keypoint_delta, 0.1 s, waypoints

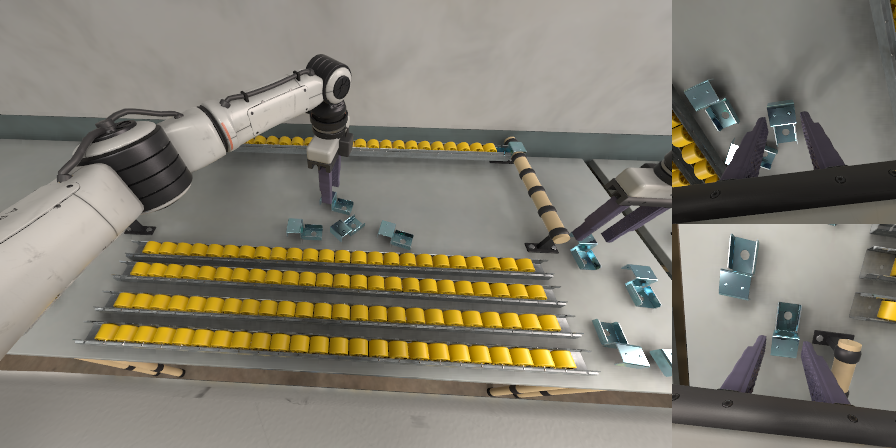R 555 470 310, 0 100 -1, -100 0 7, 51. L -13 470 438, 0 100 -1, 30 1 95, 47. Base. Head 3 54. Camera 525, 0 81 58, 100 0 0

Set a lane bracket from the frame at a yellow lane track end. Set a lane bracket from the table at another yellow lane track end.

R500500501500500501500500500 L500500500503499503498499495 B499500500 E505499
